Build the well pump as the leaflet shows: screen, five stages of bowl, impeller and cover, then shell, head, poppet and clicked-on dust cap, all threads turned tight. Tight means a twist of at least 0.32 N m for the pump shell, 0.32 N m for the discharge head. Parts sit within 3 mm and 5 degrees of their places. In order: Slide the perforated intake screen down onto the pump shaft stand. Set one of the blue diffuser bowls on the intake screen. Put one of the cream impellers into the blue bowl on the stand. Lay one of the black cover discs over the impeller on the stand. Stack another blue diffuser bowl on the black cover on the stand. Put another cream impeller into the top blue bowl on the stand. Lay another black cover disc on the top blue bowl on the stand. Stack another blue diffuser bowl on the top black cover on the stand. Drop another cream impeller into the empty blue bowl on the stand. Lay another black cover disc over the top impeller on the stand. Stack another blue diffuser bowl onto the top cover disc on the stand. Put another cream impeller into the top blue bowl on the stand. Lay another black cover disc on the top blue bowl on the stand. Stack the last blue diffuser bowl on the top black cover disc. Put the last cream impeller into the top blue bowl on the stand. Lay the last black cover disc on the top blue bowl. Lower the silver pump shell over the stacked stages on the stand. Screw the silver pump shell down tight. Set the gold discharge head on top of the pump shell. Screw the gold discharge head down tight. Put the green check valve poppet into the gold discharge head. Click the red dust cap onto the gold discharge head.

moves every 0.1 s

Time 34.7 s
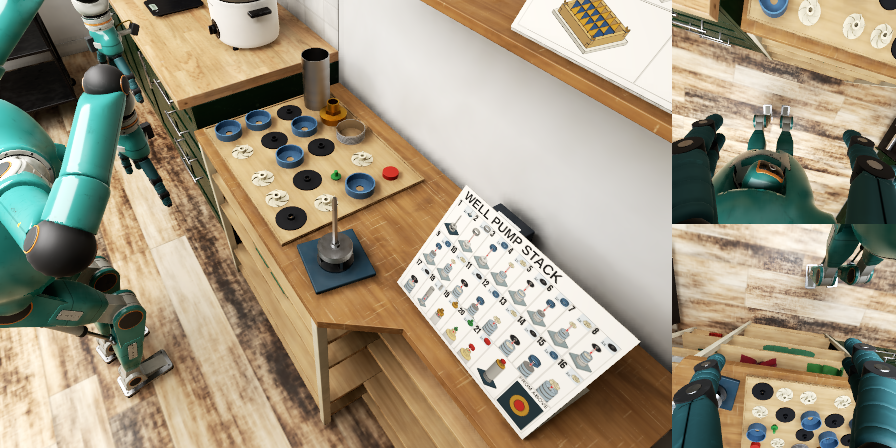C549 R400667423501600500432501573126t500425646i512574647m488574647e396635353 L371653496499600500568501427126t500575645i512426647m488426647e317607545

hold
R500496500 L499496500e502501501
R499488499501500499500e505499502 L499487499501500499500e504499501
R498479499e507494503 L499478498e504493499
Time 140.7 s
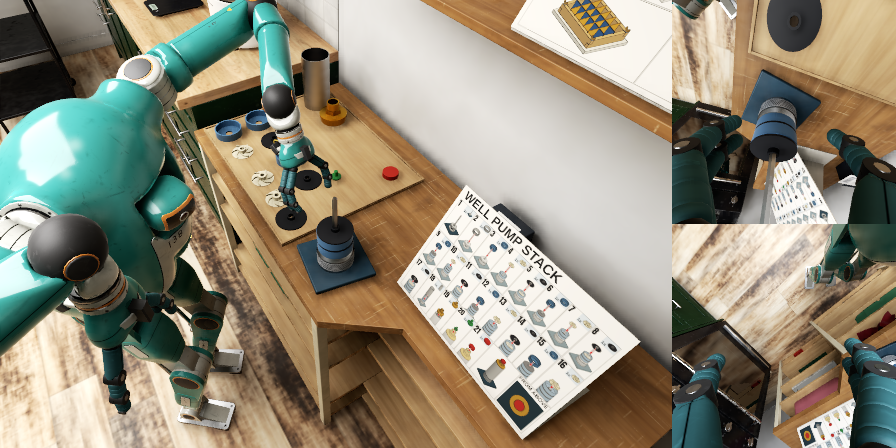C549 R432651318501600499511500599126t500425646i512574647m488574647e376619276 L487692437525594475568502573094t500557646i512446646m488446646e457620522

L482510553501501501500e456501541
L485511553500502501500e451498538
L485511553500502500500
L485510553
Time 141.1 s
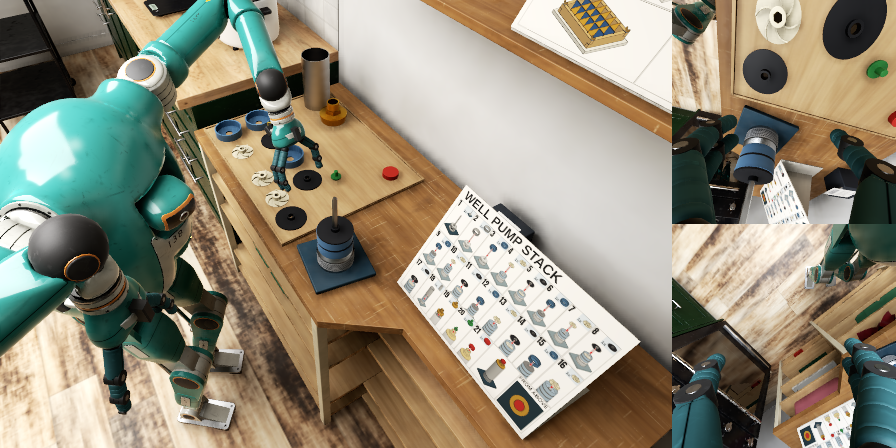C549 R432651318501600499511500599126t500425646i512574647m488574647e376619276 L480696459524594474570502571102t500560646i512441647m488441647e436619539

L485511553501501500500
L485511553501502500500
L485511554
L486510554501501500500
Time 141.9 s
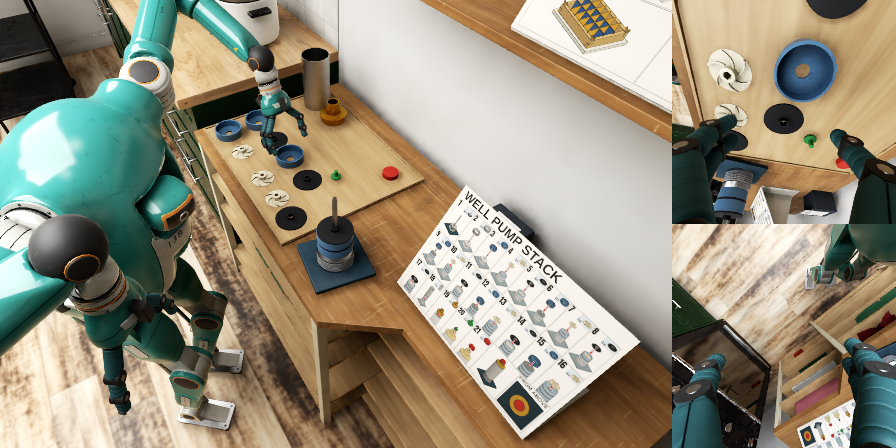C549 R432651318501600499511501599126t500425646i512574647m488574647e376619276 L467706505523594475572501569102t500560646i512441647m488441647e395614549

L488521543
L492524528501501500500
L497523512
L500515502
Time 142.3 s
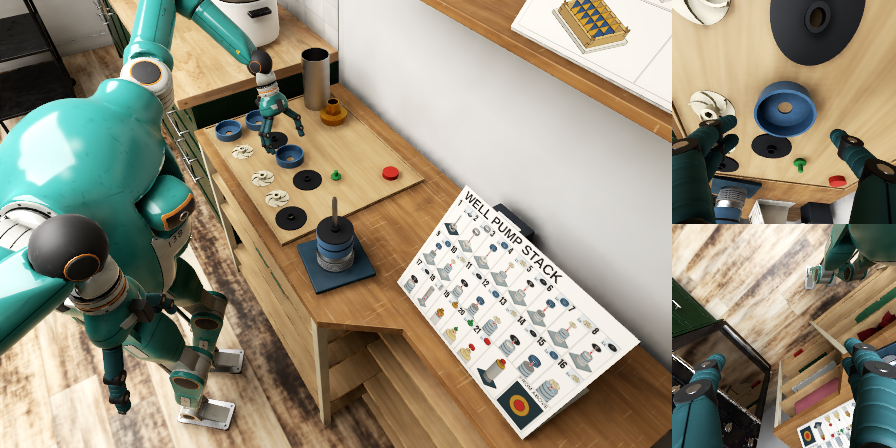C549 R432651318501600499511501599126t500425646i512574647m488574647e376619276 L464715518523594474574501568102t500560646i512441647m488441647e394614548

hold
L500501500
hold
hold
hold
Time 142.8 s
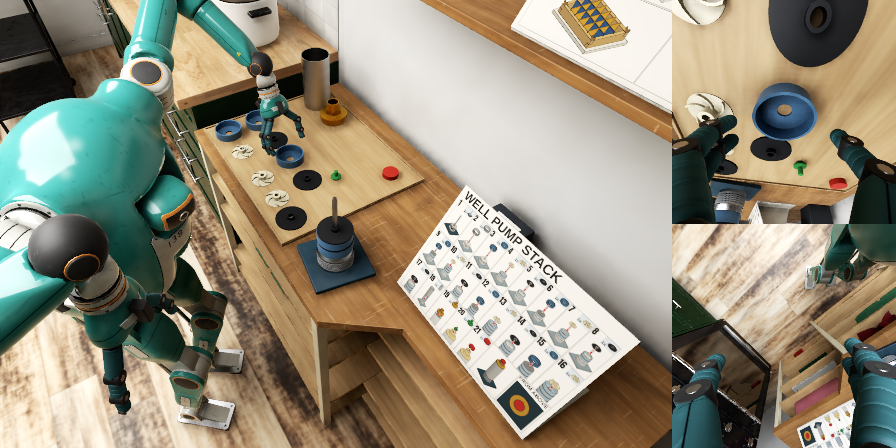C549 R432651318501600499511501599126t500425646i512574647m488574647e376619276 L464717518523594475574500568102t500560646i512441647m488441647e395614549

L501505499
L502510498
L504517497
L505521497
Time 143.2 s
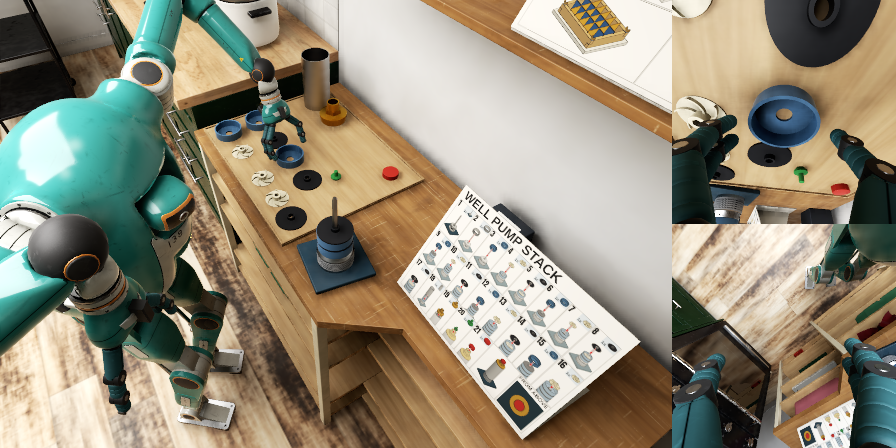C549 R432651318501600499511501599126t500425646i512574647m488574647e376619276 L465722517523594475574500568102t500560646i512441647m488441647e399615549

L503520498
L501515500
L500509500
hold
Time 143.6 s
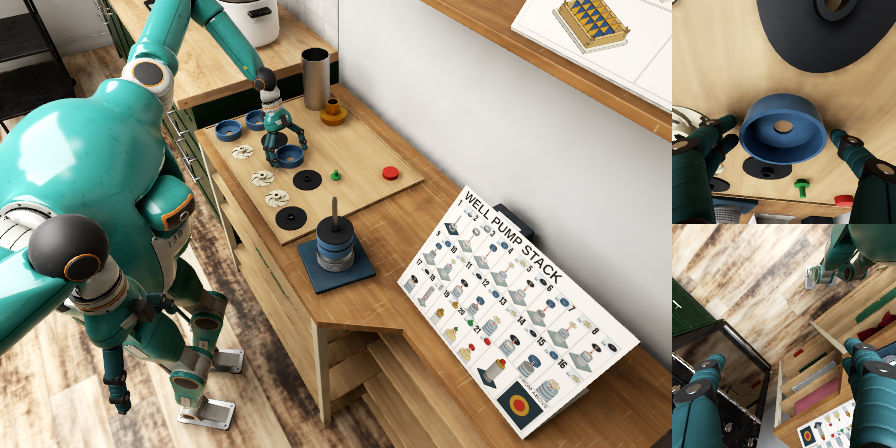C549 R432651318501600499511501599126t500425646i512574647m488574647e376619276 L466727517523594475574500568103t500560646i512441646m488441647e405618549

hold
L500501500
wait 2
Lt500490500i500509500m500509500
Lt500486500i500513500m500512500
Lm500512500
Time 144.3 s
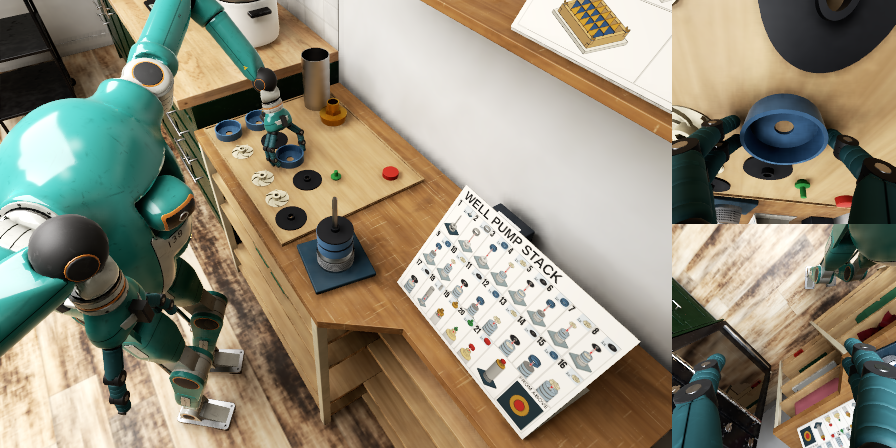C549 R432651318501600499511501599126t500425646i512574647m488574647e376619276 L465727517523594474574501568086t500551646i512447646m488449647e405618549

Li500512500m500505500
Lt500508500i500507501m500500501
Lt500507500i500502501m500501500
Lt500499500i500504501m500505500
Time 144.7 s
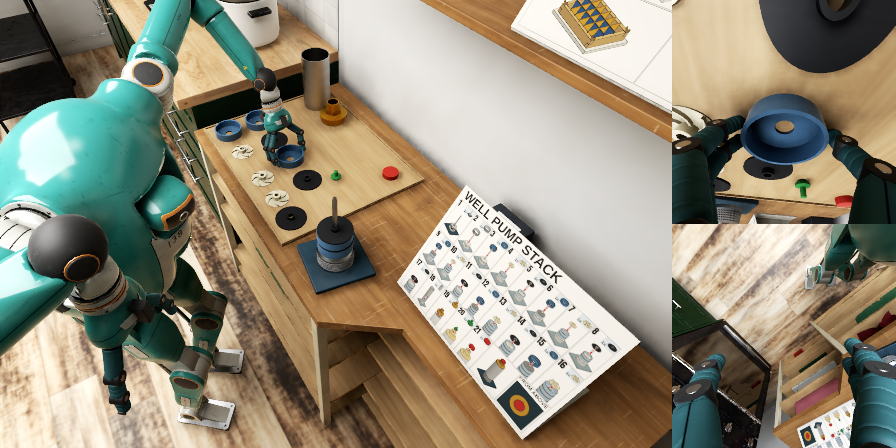C549 R432651318501600499511501599126t500425646i512574647m488574647e376619276 L465727517522594474574501568089t500556646i512450646m488450647e405618549

Lt500489500i500511500m500511499
Lt500484500i500515500m500513500
Lm500512500
L501498501t500486500i500514500m500514500
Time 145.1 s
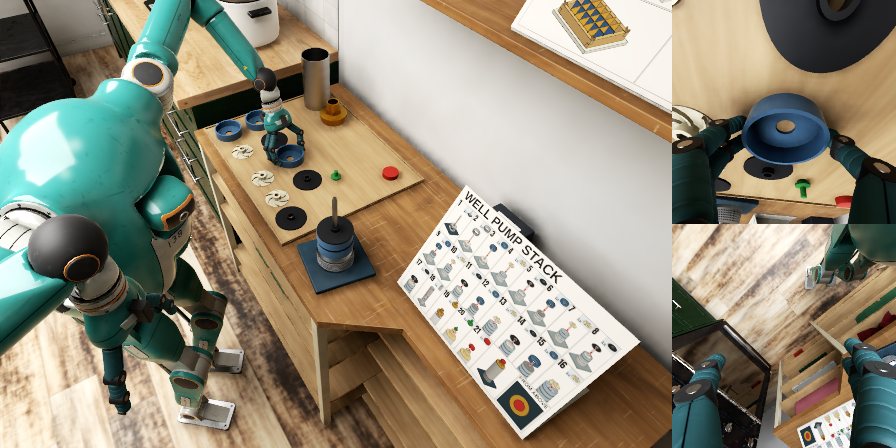C549 R432651318501600499511501599126t500425646i512574647m488574647e376619276 L465727516522594474574501568081t500552646i512453646m488454647e405618549

L501494501
L500486500i500511499m500512499
L500476500t500484499
L502468494e479495499
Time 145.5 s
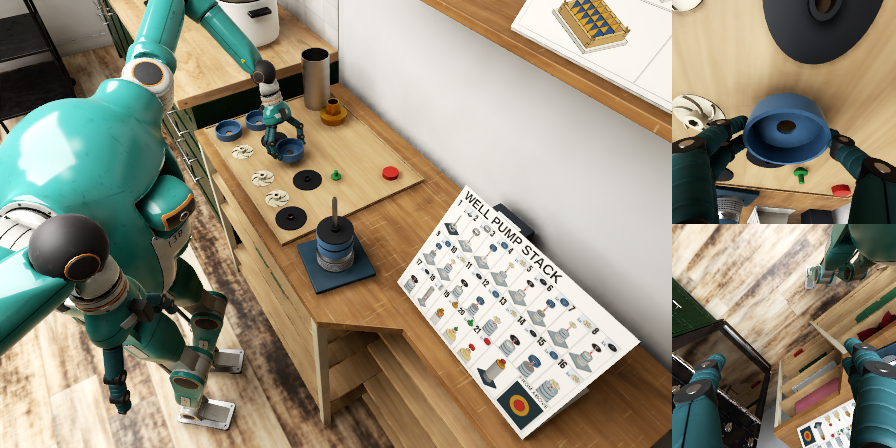C549 R432651318501600499511501599126t500425646i512574647m488574647e376619276 L466720517523594475573500568081t500552646i512454646m488454647e401616549

L506464483e483497499
L511464470500499500500
L514468461
L516471456500499500500
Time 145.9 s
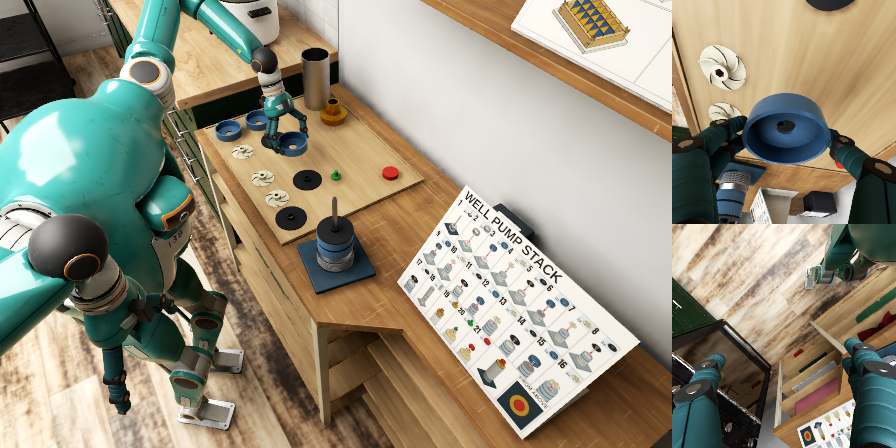C549 R432651318501600499511501599126t500425646i512574647m488574647e376619276 L470705503523594475573500569081t500552645i512454646m488454647e398615549

L516473455500498500500
L517473454
L517473454499499500500
L517472453499499500500
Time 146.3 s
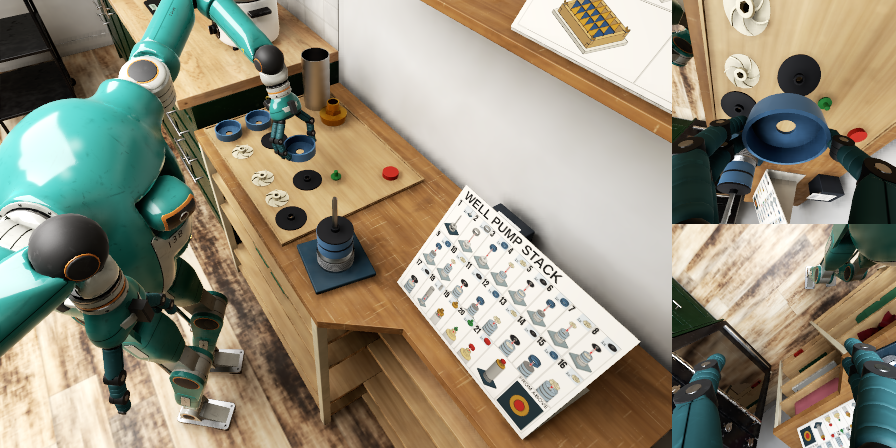C549 R432651318501600499511501599126t500425646i512574647m488574647e376619276 L477694483524594476571500570081t500552645i512454646m488454647e411616548

L516472454499498500500
L516473454
L516473455500498500500e544495482
L516472455e545491477
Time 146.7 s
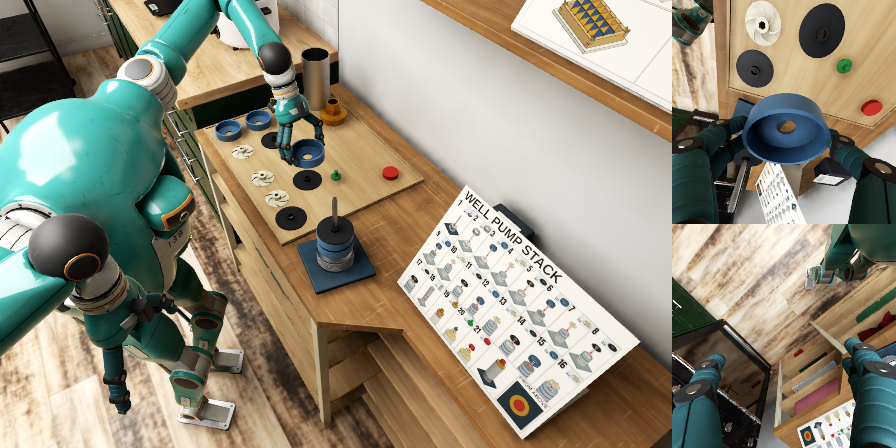C549 R432651318501600499511501599126t500425646i512574647m488574647e376619276 L483683466525594476570500572081t500552645i512454646m488454647e429616542

L517472454500499500500e544489473
L517474454499499500500
L517474454499499500500
L516476453499499500500
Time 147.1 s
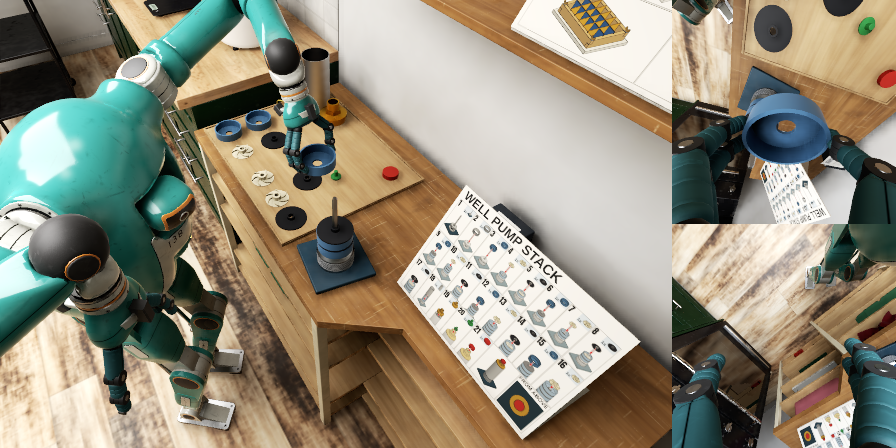C549 R432651318501600499511501599126t500425646i512574647m488574647e376619276 L491670444525594477568500573081t500552645i512454646m488454647e447612529

L517481451500499500500
L517488452
L517495454
L514499463e520495466
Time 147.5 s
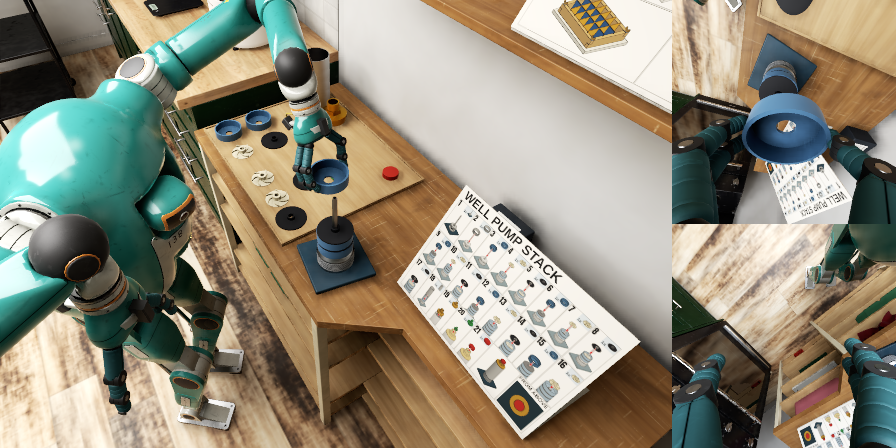C549 R432651318501600499511501599126t500425646i512574647m488574647e376619276 L497666426525594477568500574081t500552645i512454646m488454647e461609511

L510500474e513497475
L505500485
L502501494
hold
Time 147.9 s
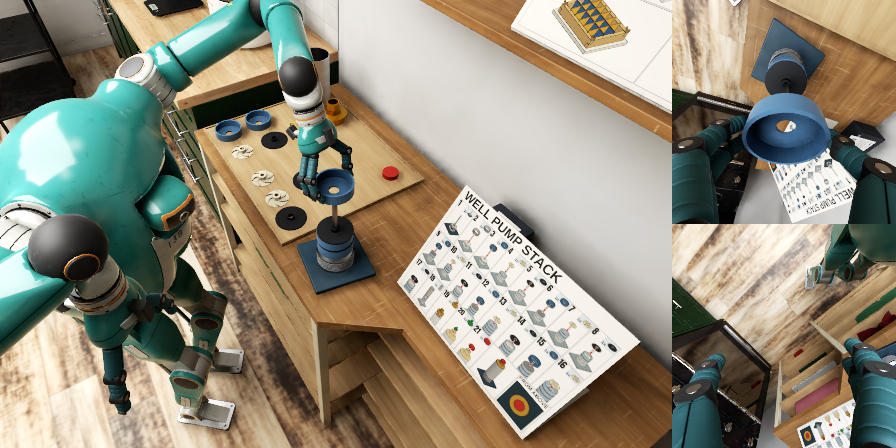C549 R432651318501600499511501599126t500425646i512574647m488574647e376619276 L500666418525594477568500574081t500552645i512454646m488454647e465609503

L500500500
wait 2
L500505499499499500500
L501513499
L500525500
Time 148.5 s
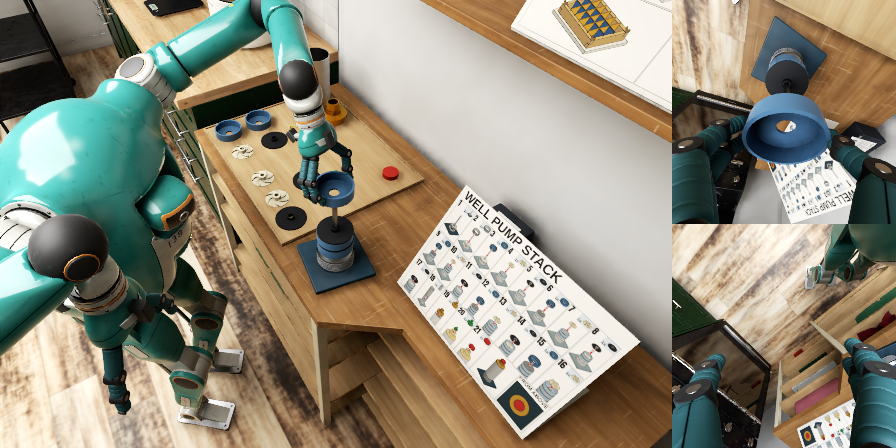C549 R432651318501600499511501599126t500425646i512574647m488574647e376619276 L500669418525594476567501574081t500552645i512454646m488454647e466610503

L500534501
L500539501
L500540500
L500537500e506515498
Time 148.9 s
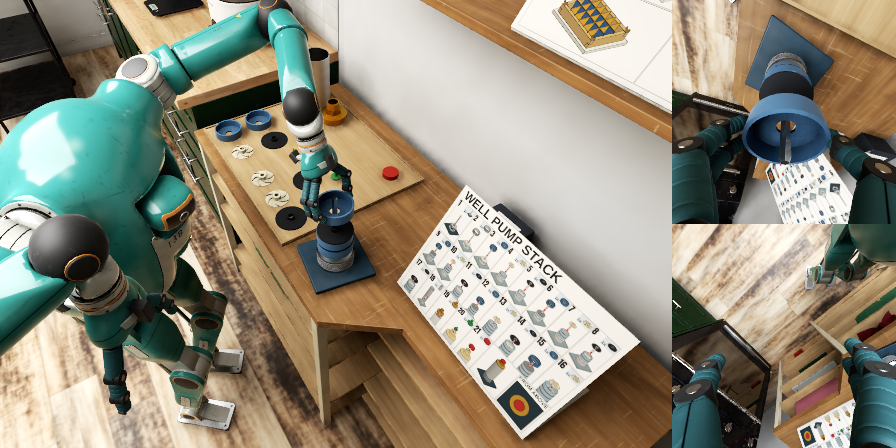C549 R432651318501600499511501599126t500425646i512574647m488574647e376619276 L500685418525594476567501574081t500552645i512454646m488454647e468617503

L500531500e504512498
L500522501
L500514500
L500511500
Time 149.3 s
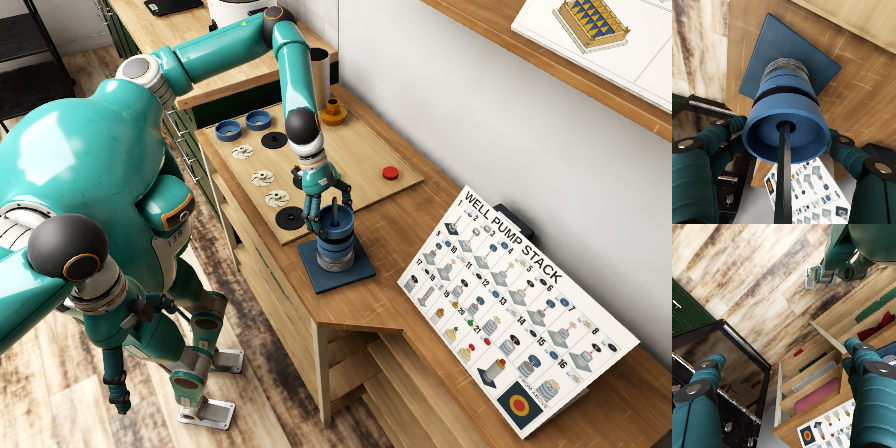C549 R432651318501600499511501599126t500425646i512574647m488574647e376619276 L500695418525594476567501574081t500552645i512454646m488454647e470622502

L500507500
L500504500
hold
hold
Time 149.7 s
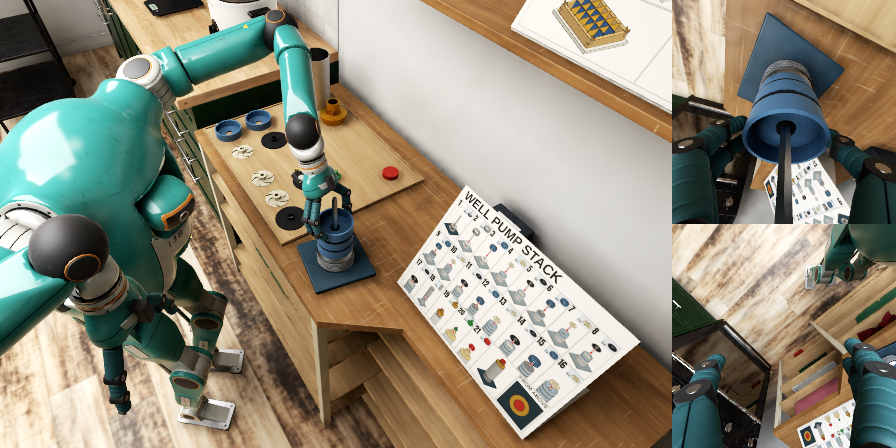C549 R432651318501600499511501599126t500425646i512574647m488574647e376619276 L500697418525594476567501574081t500552645i512454646m488454647e470623502

L500500500
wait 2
Lt500493500i500506500m500506500
Lt500501500i500500501m500500501
Lt500501500i500498500m500498500
Lt500502500i500497500m500497500
Lt500503500i500496500m500496500
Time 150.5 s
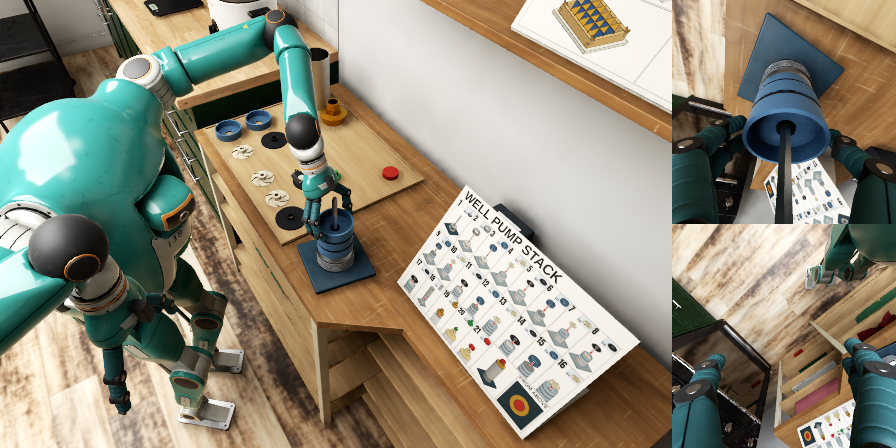C549 R432651318501600499511501599126t500425646i512574647m488574647e376619276 L500697418525594476567501574085t500554645i512452646m488452647e470623502

Lt500507500i500492500m500492500
Lt500504500
Lt500501500
hold
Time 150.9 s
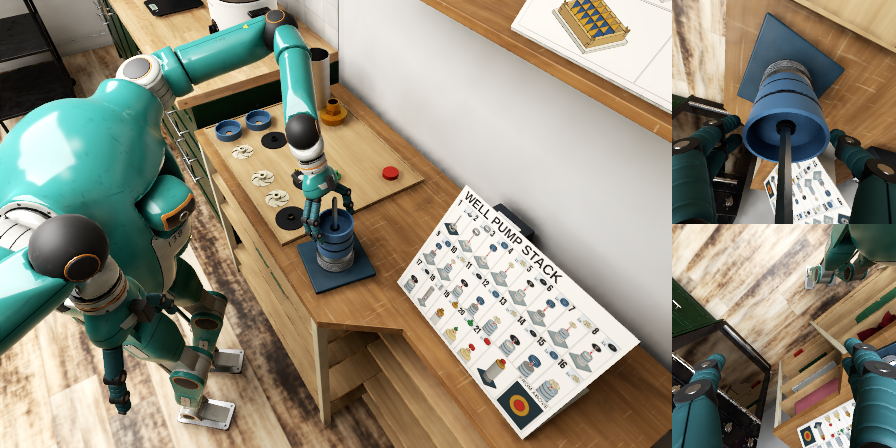C549 R432651318501600499511501599126t500425646i512574647m488574647e376619276 L500697418525594476567501574097t500558645i512444647m488444647e470623502

hold
L500497500
L500492500
L500487500
L500484500
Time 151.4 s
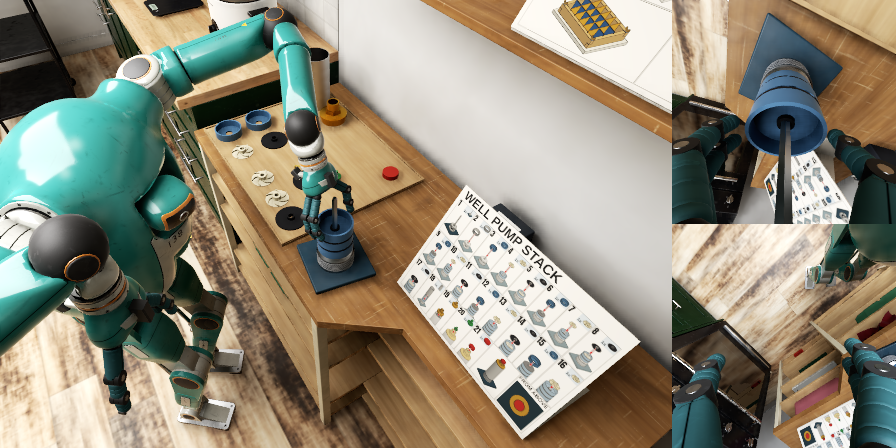C549 R432651318501600499511501599126t500425646i512574647m488574647e376619276 L500694418525594476567501574096t500557645i512444647m488444647e470622503

L500486500
hold
L500498500
hold
L500499500
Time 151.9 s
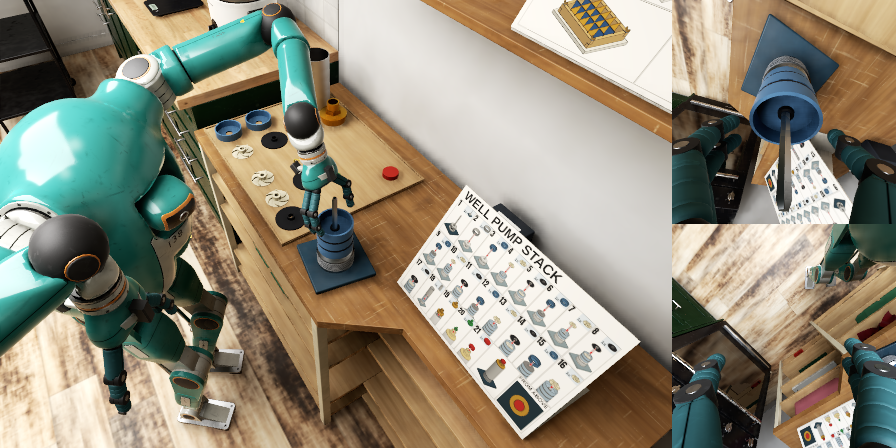C549 R432651318501600499511501599126t500425646i512574647m488574647e376619276 L500690418525594476567501574096t500557645i512444647m488444647e469620503

hold
hold
hold
L495499504t500489500i500509500m500507500
L489498510t500485497i500512500m500511500
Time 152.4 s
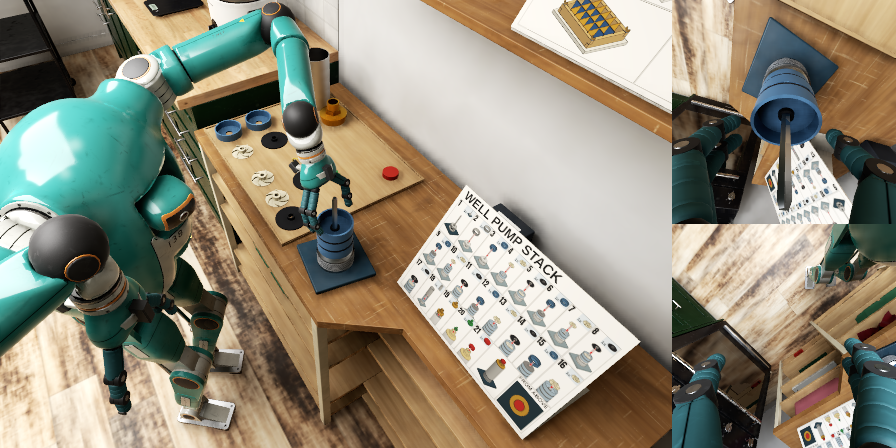C549 R432651318501600499511501599126t500425646i512574647m488574647e376619276 L499690419525594476567501574094t500556645i512445647m488445647e469620504

L480496518500501500500i500512499m500511500
L472496526500503500500t500494498i500512492m500511494e482492528
L468500533500510501500t500497497i500512486m500511488e475494536
L468505537501517502500t500494493i500512486m500512485
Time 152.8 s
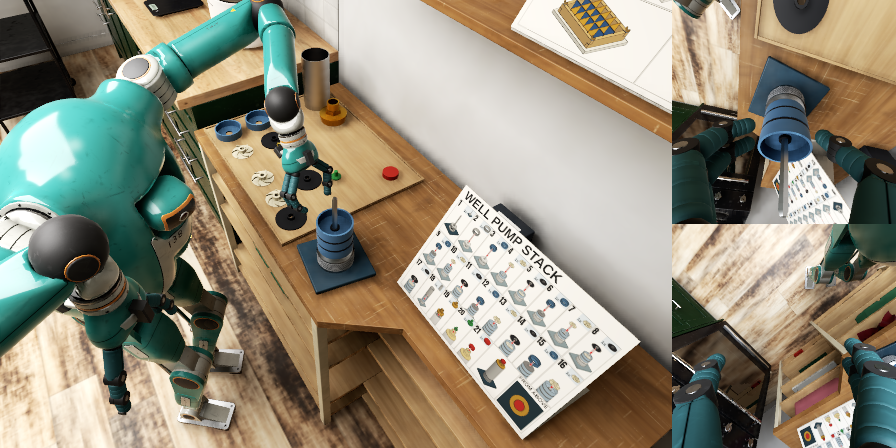C549 R432651318501600499511501599126t500425646i512574647m488574647e376619276 L487689431522594474574501567061t500542642i512465637m488463639e461617515

L472511538501524502500t500487487i500511491m500511489
L477515536501529503500i500504496m500510494
L481517534502531503500t500493493i500503499m500503498
L482517532502531502500t500497497i500503499m500504499
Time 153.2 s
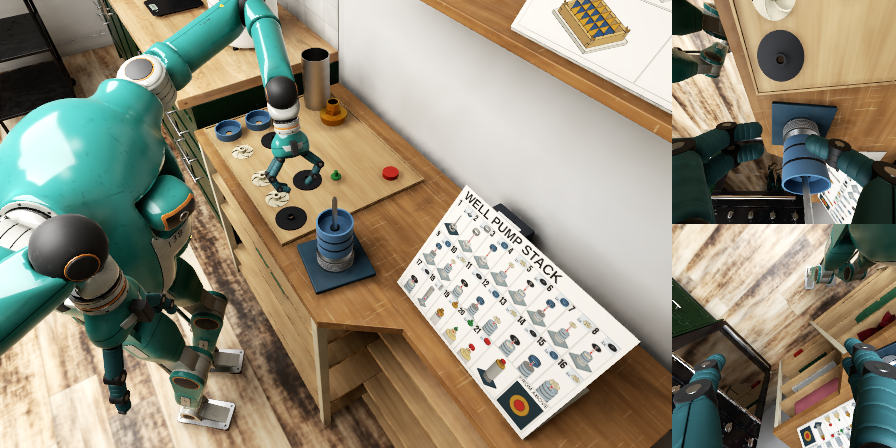C549 R432651318501600499511501599126t500425646i512574647m488574647e376619276 L477695446507595470595503531040t500529630i512471631m488472631e449620531

L482517532502531502500t500497500i500503500
L482517532502532502500t500506505i500502499m500503499
L482517532503532502500t500498500i500501500m500501500
L481517532503532501500i500501500e488502507
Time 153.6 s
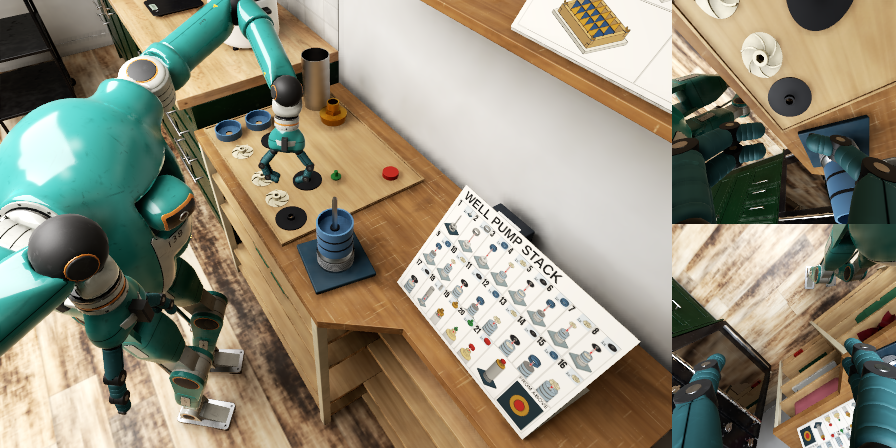C549 R432651318501600499511501599126t500425646i512574647m488574647e376619276 L469703460490596473599506485039t500530631i512474630m488475630e441623538

L481516531503531501500e489499506
L482517530503531501500t500498499
L483523528503529500500
L485529525503525500500
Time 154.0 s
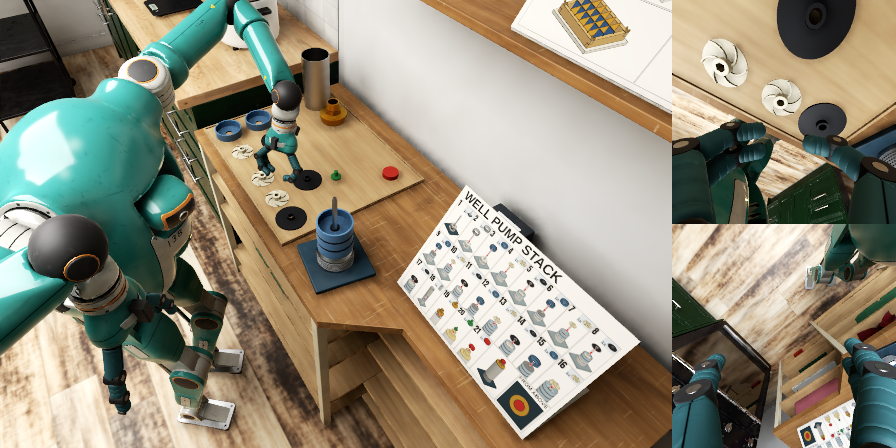C549 R432651318501600499511501599126t500425646i512574647m488574647e376618276 L462710472480596482586508449035t500527629i512475630m488474631e437623540

L491527516502515500500
L497523506501506500500
L499514501
hold
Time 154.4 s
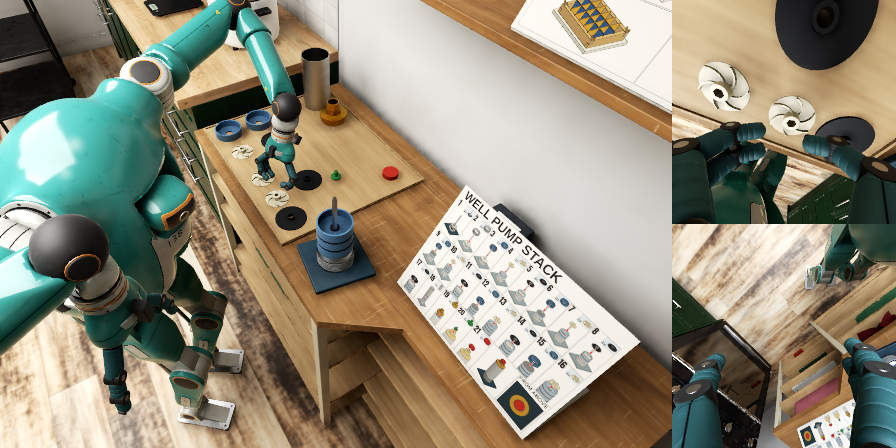C549 R432651318501600499511501599126t500425646i512574647m488574647e376618276 L459720476478597486578509438035t500527629i512475630m488474631e438627540

L500500500
hold
hold
L500505497
L500510495
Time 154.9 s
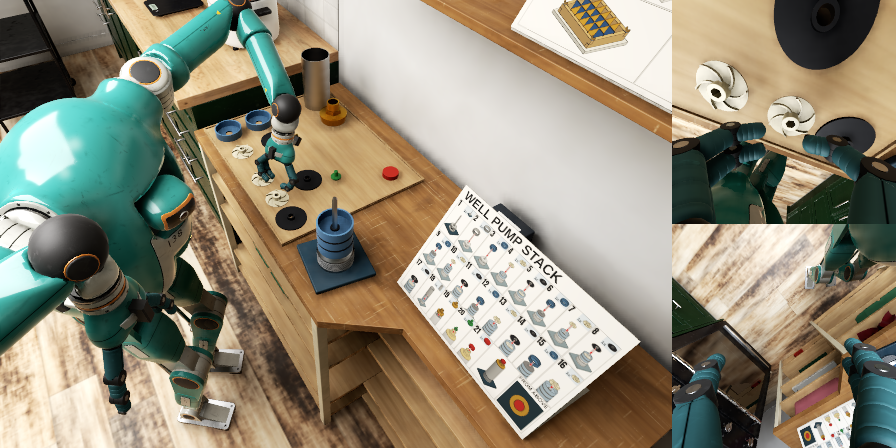C549 R432651318501600499511501599126t500425646i512574647m488574647e376618276 L459720476478597486578509438035t500527629i512475630m488474631e438628540

L499517494
L499521493
L499520495
L500516498
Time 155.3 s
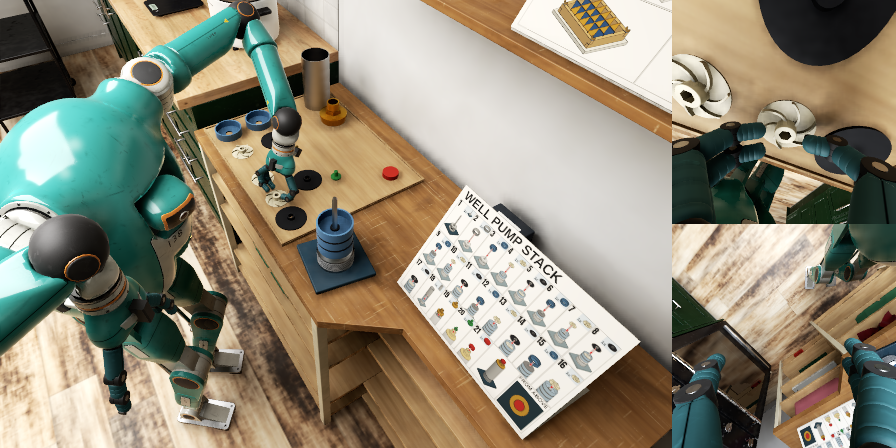C549 R432651318501600499511501599126t500425646i512574647m488574647e376618276 L459728473478597486578509438035t500527629i512475630m488474631e443632538

L500509501
hold
L500501500
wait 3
Lt500497501i500504500m500504500
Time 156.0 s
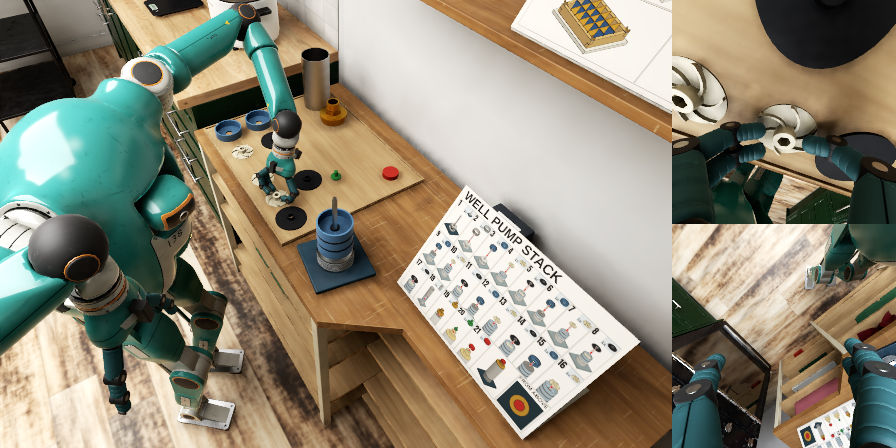C549 R432651318501600499511501599126t500425646i512574647m488574647e376618276 L459730473478597486578509438035t500526629i512475630m488474631e443634538

Lt500496500i500505500m500505500
Lm500505500
Lt500497500i500505500m500505500
Li500505500m500505500
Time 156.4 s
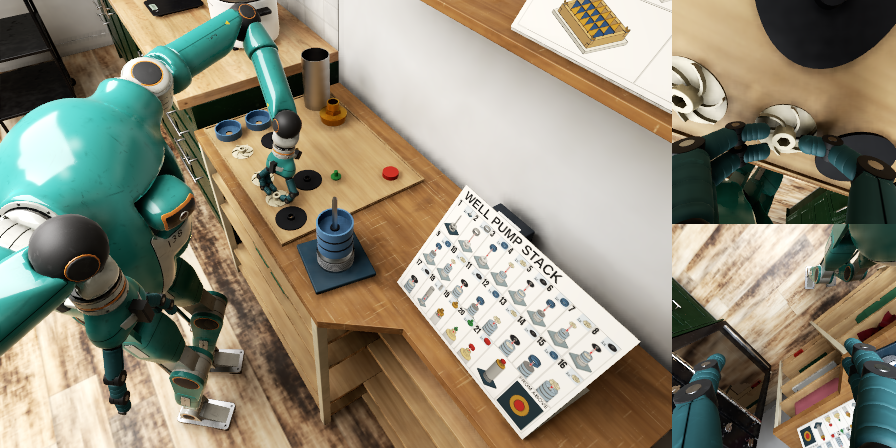C549 R432651318501600499511501599126t500425646i512574647m488574647e376618276 L459730473478597486578509438026t500522629i512479630m488480631e443634538

L500501500t500498501m500505500
Lt500497501i500504501m500505500
Lt500497500i500504501m500505500
Lt500496500i500504501m500505500
